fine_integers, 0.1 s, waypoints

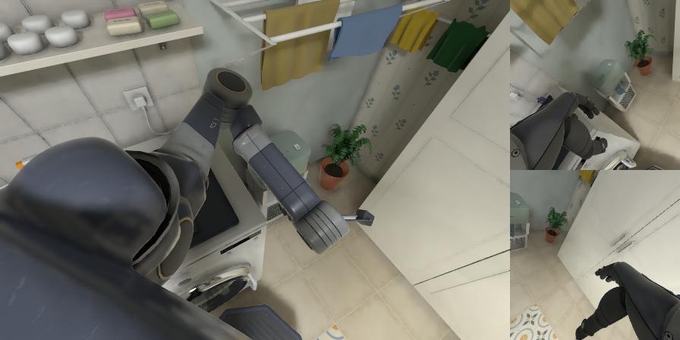R 344 -343 255, 0 0 -100, 100 0 0, 96, tips 15 -12 123, 21 106 124, 4 106 125, -13 107 122, -28 104 102. L 370 125 119, 0 0 -100, -73 -68 0, 46, tips 15 -16 124, 24 -77 125, 6 -78 125, -10 -40 66, -22 -39 59. Base. Head 39 52. Camera 91 46 672, 48 39 -79, 63 -78 0
34384,-34255,25498,-22197,-22195,8,9600,1497,-1206,12306,2110,10566,12424,396,10633,12532,-1253,10669,12163,-2814,10436,10222,37031,12499,11850,-28810,12510,22,4626,1498,-1595,12413,2351,-7691,12524,625,-7751,12537,-1008,-3996,6602,-2164,-3948,5917,0,0,0,6809,9061

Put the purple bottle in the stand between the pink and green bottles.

34424,-34246,25477,-22209,-22200,9,9600,1492,-1200,12307,2113,10562,12425,393,10631,12533,-1256,10666,12164,-2816,10434,10224,36757,20025,10995,-30058,9174,38,4643,1504,-1541,12414,2350,-7713,12520,623,-7756,12533,-1014,-4029,6572,-2156,-3955,5901,9,-15,-2,6768,9058
